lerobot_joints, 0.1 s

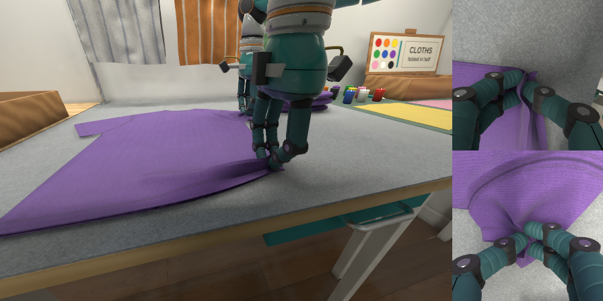R joints 105 54 -73 71 90 -86 40, 627 -211 798, -1 -1 -100, 100 -1 -1, 0, tips 0 -8 145, 12 4 147, -12 5 146. L joints 113 14 -75 95 -97 90 -76, 357 -144 798, 1 0 -100, -100 0 -1, 0, tips 0 3 145, 12 -12 147, -12 -13 146. Torso joints 369. Base. Head -15 28. Camera 181 -24 919, 85 -23 -47, -26 -97 0
{"right_j1.pos": 104.9, "right_j2.pos": 54.2, "right_j3.pos": -73.4, "right_j4.pos": 70.6, "right_j5.pos": 89.7, "right_j6.pos": -86.2, "right_j7.pos": 39.9, "right_grip.pos": 0, "right_thumb_x.pos": 0.0, "right_thumb_y.pos": -8.3, "right_thumb_z.pos": 144.9, "right_index_x.pos": 11.5, "right_index_y.pos": 4.5, "right_index_z.pos": 146.5, "right_middle_x.pos": -11.5, "right_middle_y.pos": 4.8, "right_middle_z.pos": 145.9, "left_j1.pos": 113.1, "left_j2.pos": 14.3, "left_j3.pos": -75.2, "left_j4.pos": 95.0, "left_j5.pos": -96.8, "left_j6.pos": 90.3, "left_j7.pos": -75.5, "left_grip.pos": 0, "left_thumb_x.pos": 0.0, "left_thumb_y.pos": 2.7, "left_thumb_z.pos": 145.2, "left_index_x.pos": 11.5, "left_index_y.pos": -12.5, "left_index_z.pos": 146.8, "left_middle_x.pos": -11.5, "left_middle_y.pos": -12.9, "left_middle_z.pos": 146.0, "t1.pos": 369.0, "forward.pos": 0.0, "left.pos": 0.0, "turn_left.pos": 0.0, "pan.pos": -15.1, "tilt.pos": 28.0}

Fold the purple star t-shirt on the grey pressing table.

{"right_j1.pos": 105.9, "right_j2.pos": 55.0, "right_j3.pos": -73.3, "right_j4.pos": 72.5, "right_j5.pos": 89.0, "right_j6.pos": -87.1, "right_j7.pos": 41.5, "right_grip.pos": 0, "right_thumb_x.pos": 0.0, "right_thumb_y.pos": 18.4, "right_thumb_z.pos": 128.7, "right_index_x.pos": 11.5, "right_index_y.pos": -17.1, "right_index_z.pos": 134.4, "right_middle_x.pos": -11.5, "right_middle_y.pos": -15.9, "right_middle_z.pos": 135.0, "left_j1.pos": 112.3, "left_j2.pos": 16.6, "left_j3.pos": -74.2, "left_j4.pos": 98.3, "left_j5.pos": -97.7, "left_j6.pos": 88.5, "left_j7.pos": -74.7, "left_grip.pos": 0, "left_thumb_x.pos": 0.0, "left_thumb_y.pos": -24.5, "left_thumb_z.pos": 127.0, "left_index_x.pos": 11.5, "left_index_y.pos": 11.2, "left_index_z.pos": 135.3, "left_middle_x.pos": -11.5, "left_middle_y.pos": 8.8, "left_middle_z.pos": 136.0, "t1.pos": 368.9, "forward.pos": 0.0, "left.pos": 0.0, "turn_left.pos": 0.0, "pan.pos": -15.1, "tilt.pos": 28.0}
